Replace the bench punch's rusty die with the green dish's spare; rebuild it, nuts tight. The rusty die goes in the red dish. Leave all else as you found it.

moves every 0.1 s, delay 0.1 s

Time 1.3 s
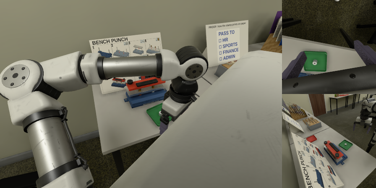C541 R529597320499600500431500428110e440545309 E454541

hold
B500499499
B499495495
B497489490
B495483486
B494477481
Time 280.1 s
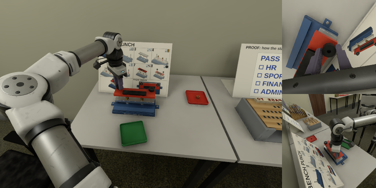C540 R471604387500600500439500579031e440547302 E505540

hold
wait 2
R500500500500525500500
R500500500500550500500
R500500500500561500500
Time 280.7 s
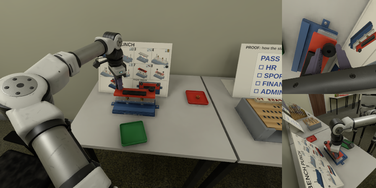C540 R471604387500600500459500591031e440547303 E505540

R500500500501561501500
R500500500501561501500
R500500500500561500500
R500500500500561500500
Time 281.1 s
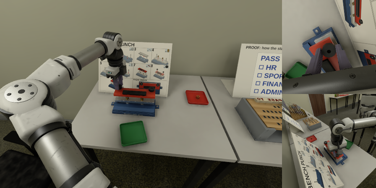C540 R471604387500600500545500589031e439552303 E505540

R500500500501561500500
R500500500501561500500
R500500500500561500500
R500500500500561500500
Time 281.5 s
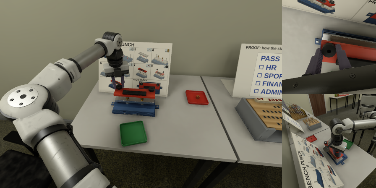C540 R471604387500600500598500521031e438556304 E505540

R500500500501561500500
R500500500501562500500
R500500500500562500500
R500500500500561500500
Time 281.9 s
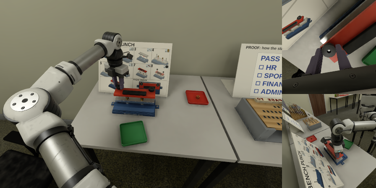C540 R471604387500600500577500436031e437559305 E505540

R500500500501561500500
R500500500501561501500
R500500500501561501500
R500500500501561500500
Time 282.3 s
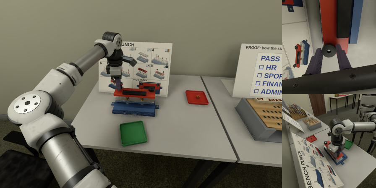C540 R471604387500600500499500400031e437562306 E505540

R500500500501561500500e499497498
R500500500501561500500
R500500500501561500500
R500500500500561500500
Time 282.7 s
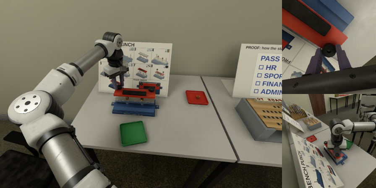C540 R471604387500600500421499438031e437562306 E505540

R500500500500557500514
R500500500500537500508
R500500500500510500500
R500500500500477499500
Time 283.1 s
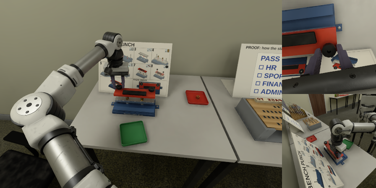C540 R471604387500600500400500499042e437564306 E505540

R500500500500453499500
R499500500500441500500
R500500500500439500500
R500500500500439500500
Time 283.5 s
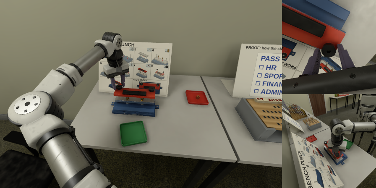C540 R471604387500600500423500437039e437562306 E505540

R500500500499439500500
R500499500499439499500
R500499500500439500500
R500500500500439500500
